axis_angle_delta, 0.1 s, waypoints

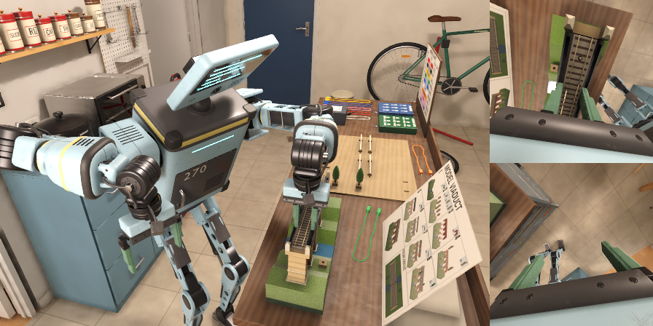R 411 -369 216, 0 0 -100, 0 -100 0, 110. L 557 -9 181, 0 0 -100, -88 -48 0, 33. Base. Camera 1030 -618 788, -66 57 -48, 67 74 -5

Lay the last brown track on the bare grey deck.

right position: 0.1 0.0 -0.1; rotation: -0.55 -0.82 0.18 0.2
left position: 0.0 0.0 0.0; rotation: -0.20 -0.97 0.13 0.3; gripper: 4.3
base: 0.0 0.0 0.0
